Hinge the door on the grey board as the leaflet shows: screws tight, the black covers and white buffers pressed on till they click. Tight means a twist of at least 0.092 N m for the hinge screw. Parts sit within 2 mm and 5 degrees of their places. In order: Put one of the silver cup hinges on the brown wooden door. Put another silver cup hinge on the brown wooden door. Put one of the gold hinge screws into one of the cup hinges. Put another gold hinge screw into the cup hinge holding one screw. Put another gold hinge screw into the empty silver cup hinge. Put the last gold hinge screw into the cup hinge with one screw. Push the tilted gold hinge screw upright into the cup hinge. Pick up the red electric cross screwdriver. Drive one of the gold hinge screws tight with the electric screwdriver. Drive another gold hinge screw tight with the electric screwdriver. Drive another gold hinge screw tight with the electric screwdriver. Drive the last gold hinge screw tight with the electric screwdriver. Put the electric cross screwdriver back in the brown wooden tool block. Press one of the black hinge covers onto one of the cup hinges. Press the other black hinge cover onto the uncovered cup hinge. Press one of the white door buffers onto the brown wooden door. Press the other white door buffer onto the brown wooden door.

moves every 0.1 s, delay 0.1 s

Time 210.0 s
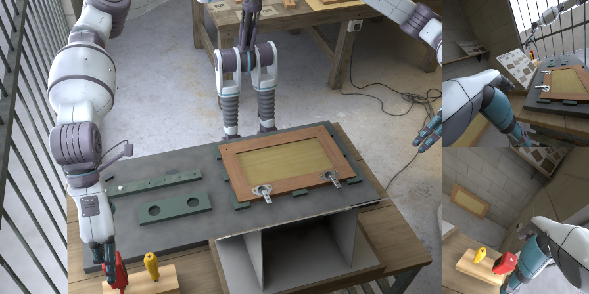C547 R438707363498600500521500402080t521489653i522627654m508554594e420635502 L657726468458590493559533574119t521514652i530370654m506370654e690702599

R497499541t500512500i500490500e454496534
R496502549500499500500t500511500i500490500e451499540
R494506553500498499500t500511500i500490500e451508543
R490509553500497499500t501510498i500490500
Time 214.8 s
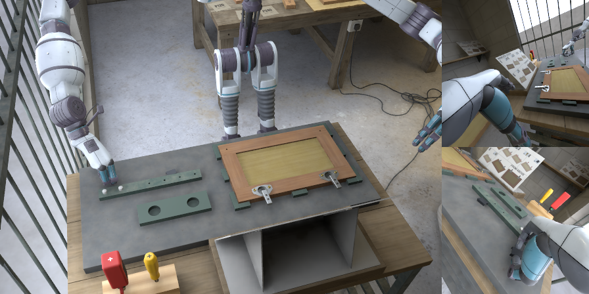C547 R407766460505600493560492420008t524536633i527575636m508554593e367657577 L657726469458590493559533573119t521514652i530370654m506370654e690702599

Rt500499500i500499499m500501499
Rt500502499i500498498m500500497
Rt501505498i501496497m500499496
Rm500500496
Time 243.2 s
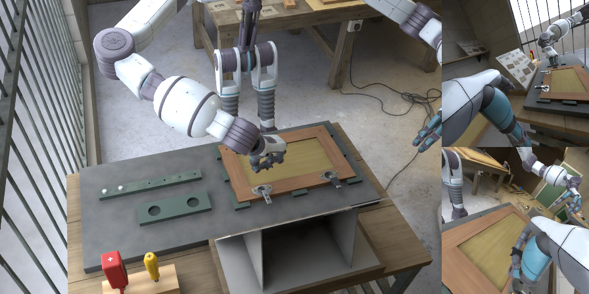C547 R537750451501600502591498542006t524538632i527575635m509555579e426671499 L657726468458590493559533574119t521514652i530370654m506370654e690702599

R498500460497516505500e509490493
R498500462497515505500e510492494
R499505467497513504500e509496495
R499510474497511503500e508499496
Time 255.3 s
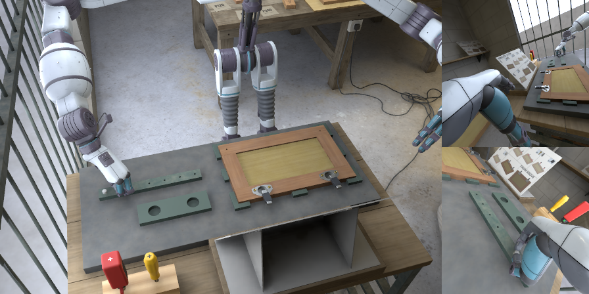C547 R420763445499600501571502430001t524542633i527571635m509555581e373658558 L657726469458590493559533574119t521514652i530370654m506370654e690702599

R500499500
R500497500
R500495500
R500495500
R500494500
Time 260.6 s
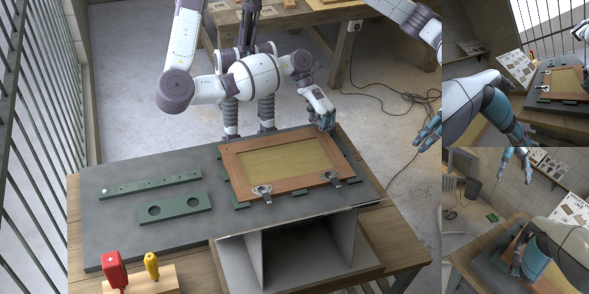C547 R590759511508599486550484415001t524542634i528571635m509555581e465704495 L657726469458590493559533574119t521514652i530370654m506370654e690702599

hold
R500502500
R500502501
R499502502500500501500
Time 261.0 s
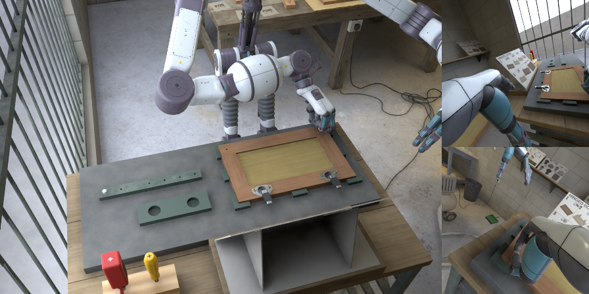C547 R590759511509599486550484415001t524542634i528571635m509555581e465704496 L657726468458590493559533574119t521514652i530370654m506370654e690702599

R500502500504500503500
R501502499507500504500e504493496
R501500498505500503500
Rt501504498
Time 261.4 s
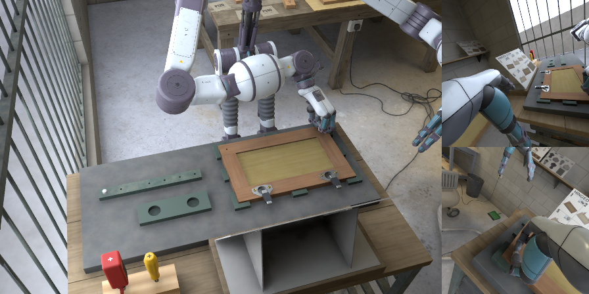C547 R589760511504600493550491414000t524542633i528570635m509555581e466702495 L657726468458590493559533574119t521514652i530370654m506370654e690702599

R500500500501500500500
Rt500503499
R500500500t500502499i500497499m500500502
R501501499503500502500m500500503
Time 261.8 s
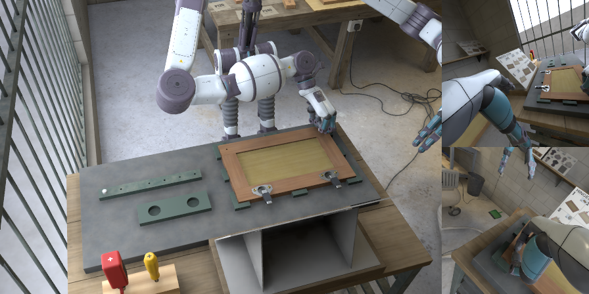C547 R590760511504600493550492414000t525543633i527571636m509555581e466702495 L657726468458590493559533574119t521514652i530370654m506370654e690702599

R501502498505500504500
R501502498505500503500m500500502
R501502498504500502500i500498499
Rt500501500i500499500m500500499
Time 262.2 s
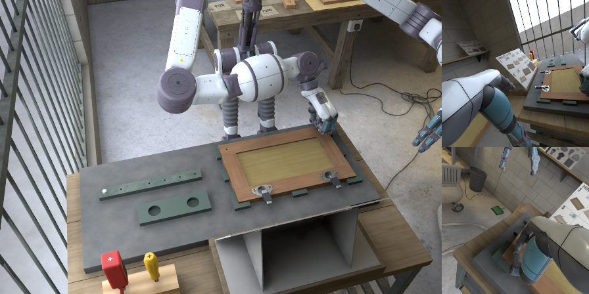C547 R590760510500600500550500414000t524542633i527570635m509555584e467701494 L657726469458590493559533574119t521514652i530370654m506370654e690702599

Rt501500500i500501500m500500499
Rt500499500
Ri500502500
Rt500498500i500502500
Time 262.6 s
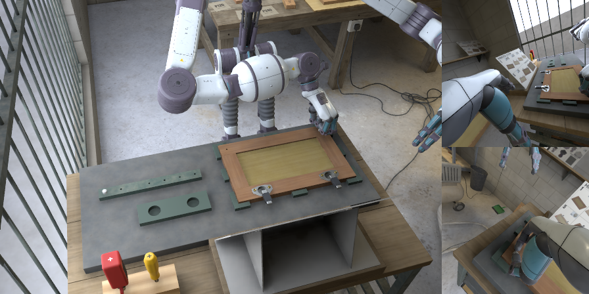C547 R590761510500600501550501414001t524541633i527571635m509555583e467701494 L657726469458590493559533574119t521514652i530370654m506370654e690702599

R500501500t500496500i499504500
Rt500494500i499504500
Rt500496500i499504500
Rt500499500i500503500m500500505
Rt500502501m500500507
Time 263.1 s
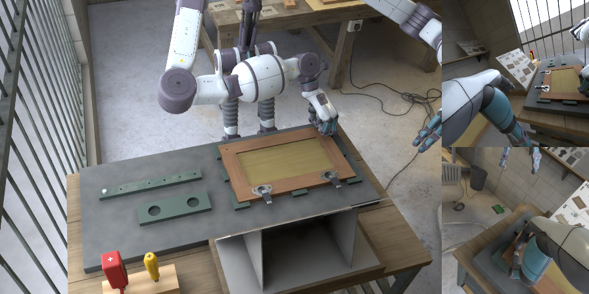C547 R590761510500600501550501414009t524536633i526576635m509555583e467701494 L657726468458590493559533574119t521514652i530370654m506370654e690702599

Rm500500507
Rt500502500m500500505
hold
Rm500500502
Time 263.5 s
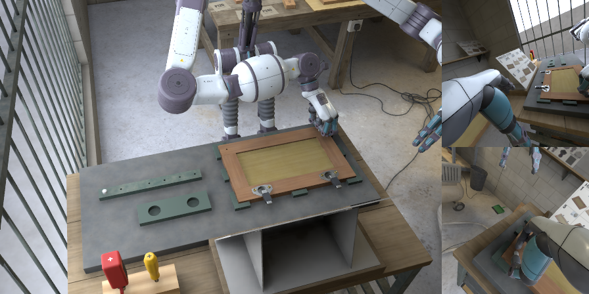C547 R590761510500600501550501414007t524538633i527577635m509554592e467701494 L657726468458590493559533574119t521514652i530370654m506370654e690702599

R500499500
R500495500496500498500
R501492500493500496500t500501500i500498500
R500493500495500497500t500504500i500495500
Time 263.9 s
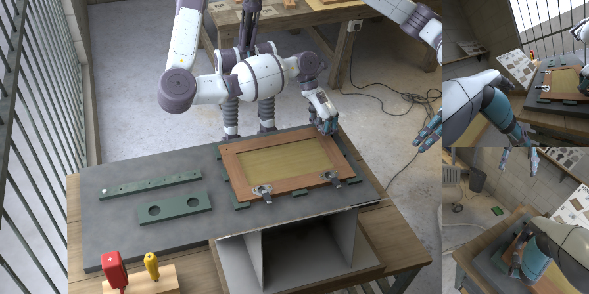C547 R590759510503600496550495414006t524539633i527577635m509554593e466702494 L657726468458590493559533574119t521514652i530370654m506370654e690702599

R500496500
Rt500504500i501495500
Rt500503500i501495500
R500502500t500503500i501495500
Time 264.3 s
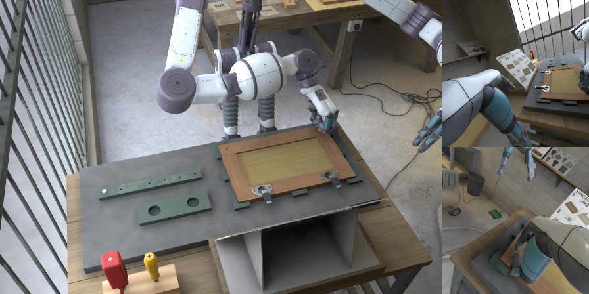C547 R590758510503600494550493414000t524543633i527571636m509554593e466702494 L657726468458590493559533574119t521514652i530370654m506370654e690702599

R500504500t500503500i501495500
R500505500t500504500i500496500e500500500
R500506500t500504500i500497500e501499500
R500506500t500504500
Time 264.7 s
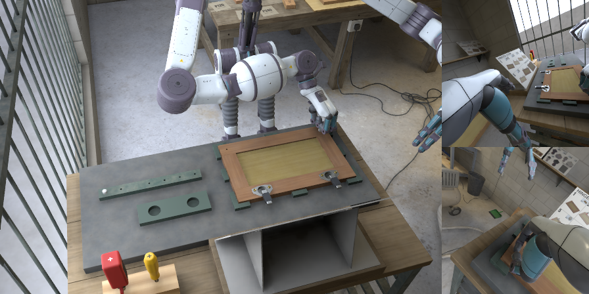C547 R590759510504600494550493414000t524547633i528566636m509554593e466701494 L657726469458590493559533573119t521514652i530370654m506370654e690702599

R500508500
R500510499t500503501i500499500
R500511499t500503501i500499500
R500511499
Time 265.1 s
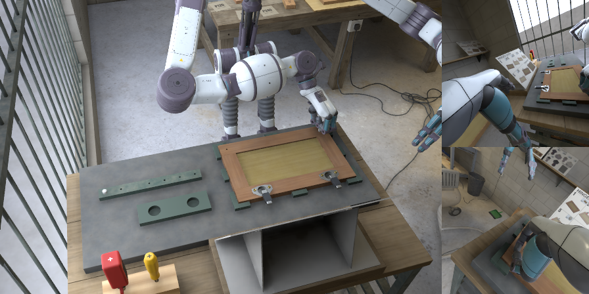C547 R590760510504600494550493414000t524548632i528567635m509554593e466702495 L657726469458590493559533573119t521514652i530370654m506370654e690702599

Ri500499500
Rt500503501i500499500
hold
Rt500498501i500499500
Rt501501499i501496498m500500499
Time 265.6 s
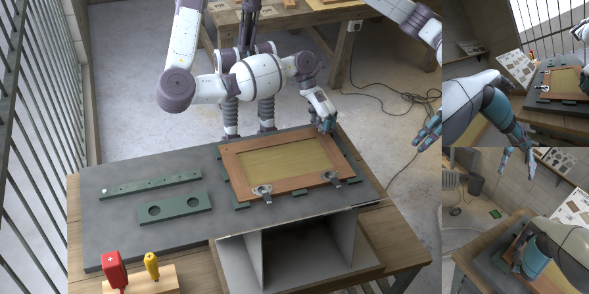C547 R590760510504600494550493414000t524548632i528568635m509554593e466702495 L657726469458590493559533574119t521514652i530370654m506370654e690702599

Rm500500498
R501507499m500500497
R500503499i500497500m500500497
R500498499
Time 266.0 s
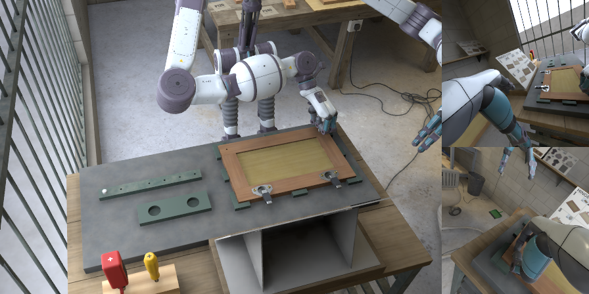C547 R590760510504600494550493414000t524548631i528567634m509554590e466702494 L657726469458590493559533574119t521514652i530370654m506370654e690702599

R500494499
R500487500m500500499
R497483499t500502500e498489496
R485483495t500499501i500502500m500500501e484484497
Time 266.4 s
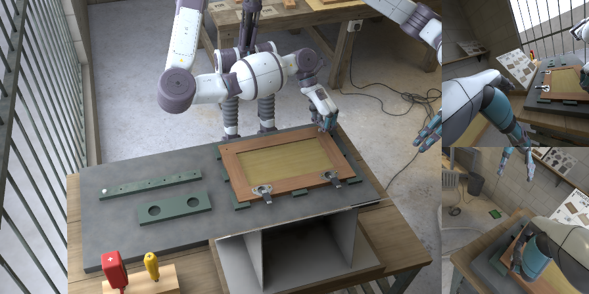C547 R590755510504600494550493414000t524549632i528566635m509554588e466700493 L657726468458590493559533573119t521514652i530370654m506370654e690702599

R472485490500499500500t500493501i499509500m500500503e467483500
R459491485501498501500t500489502i499513500m500500504e451483505
R451498482501498501500t500490501e441483510
R449500481501498500500i499506501e438482515
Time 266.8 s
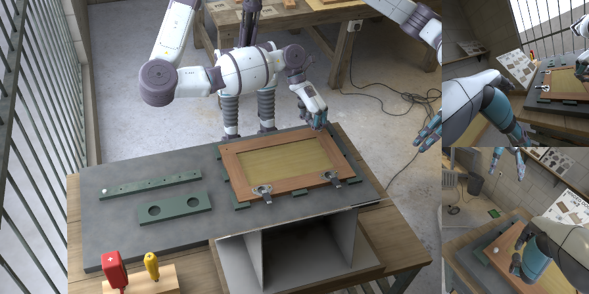C547 R574751504503600494552493415006t524540633i527577635m509554592e446692495 L657726468458590493559533573119t521514652i530370654m506370654e690702599

R449501481501498500500e438481519
R450501481501498501500e440479523
R450500481501498501500e443478527
R450500481501498501500e445477530
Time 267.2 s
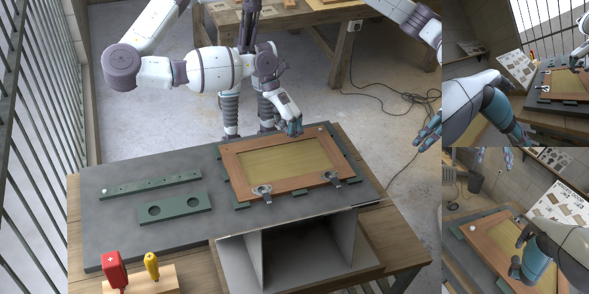C547 R548750494502600495555495417009t524537633i526579636m509554592e420683505 L657726468458590493559533573119t521514652i530370654m506370654e690702599

R449502482501498501500e448478532
R449500481501498500500e451478535
R449500481501498500500e455478536
R450500480501498500500e459478537
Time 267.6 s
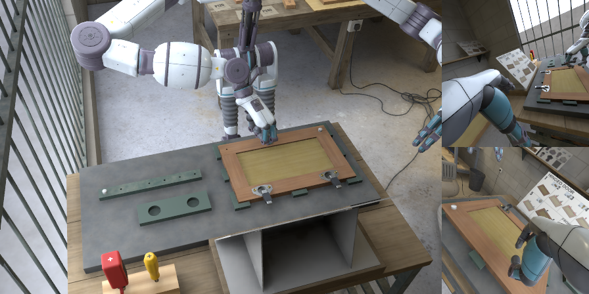C547 R529751487502600496558496418009t524537633i526579636m509554592e399673520 L657726468458590493559533574119t521514652i530370654m506370654e690702599

R450501480501498501500e464479537
R450500480501498501500e468480537
R449501481501498501500e471482536
R449501481501498500500e475483535
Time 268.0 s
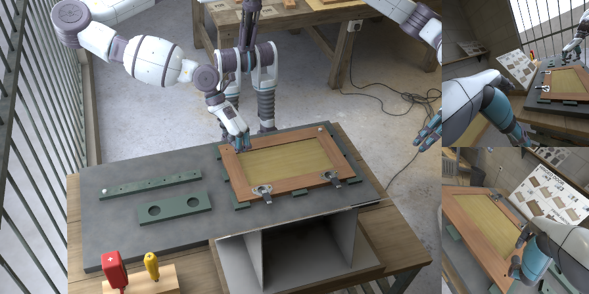C547 R506751479501600497561497420009t524537633i526579636m509554592e384665537 L657726469458590493559533573119t521514652i530370654m506370654e690702599

R450500481501498500500
R450498480
R449502481501498501500
R450501481501498501500
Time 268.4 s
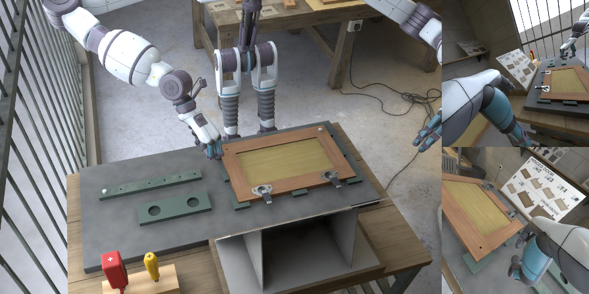C547 R484751470501600498563498422009t524537633i526579636m509554592e376659551 L657726469458590493559533574119t521514652i530370654m506370654e690702599

R450500481501498501500
R450500481501498501500
R450501481501498500500
R449501481501498500500
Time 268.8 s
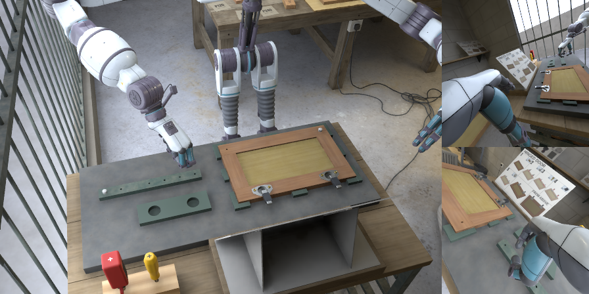C547 R462751462501600499565499424009t524537633i526579636m509554592e372656560 L657726469458590493559533574119t521514652i530370654m506370654e690702599

R449500480500498501500
R449500480500498501500
R450501481501498501500
R450501481501498501500
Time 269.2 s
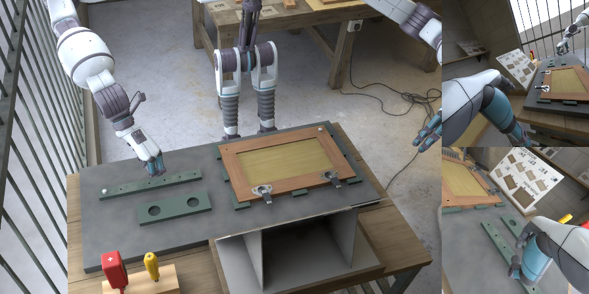C547 R439751454500600500568500426009t524537633i526579636m509554592e370654564 L657726469458590493559533574119t521514652i530370654m506370654e690702599

R450500480501498501500
R449500481501498501500
R451501482500498501500
R459506484500498501500
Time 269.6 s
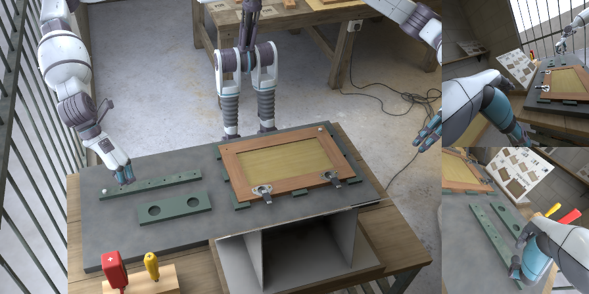C547 R417751446499600501570501428009t524537633i526579636m509554592e371654563 L657726468458590493559533574119t521514652i530370654m506370654e690702599

R469512487
R482516493
R493515497
R499509499
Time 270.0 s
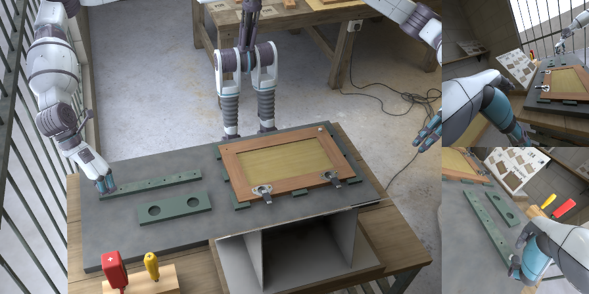C547 R408757442499600501571502429009t524537633i526579636m509554592e372656559 L657726468458590493559533574119t521514652i530370654m506370654e690702599

hold
hold
R500500501500499500500
hold
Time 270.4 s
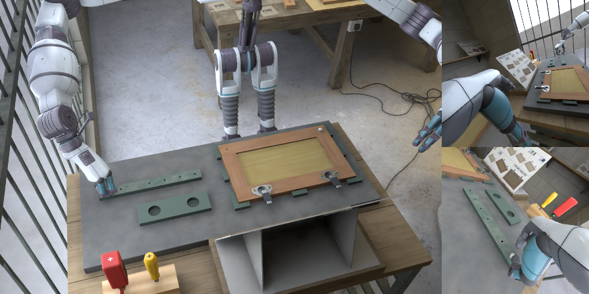C547 R408757442499600501571502430009t524537633i526579636m509554592e372657559 L657726469458590493559533574119t521514652i530370654m506370654e690702599

hold
R501504500
R501508500
R501509500
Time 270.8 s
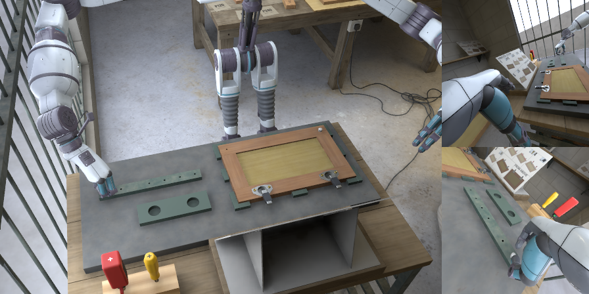C547 R408759442499600501571502430009t524537633i526579636m509554592e372657558 L657726469458590493559533574119t521514652i530370654m506370654e690702599

R500508499
R500508499
R500507500
R500504501
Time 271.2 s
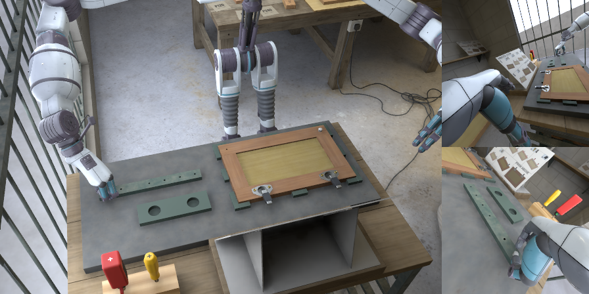C547 R408763442499600501571502430009t524537633i526579635m509554592e373658557 L657726468458590493559533574119t521514652i530370654m506370654e690702599

hold
hold
Rt500505500i500496500
Rt500506500i501495500
Rt500506500
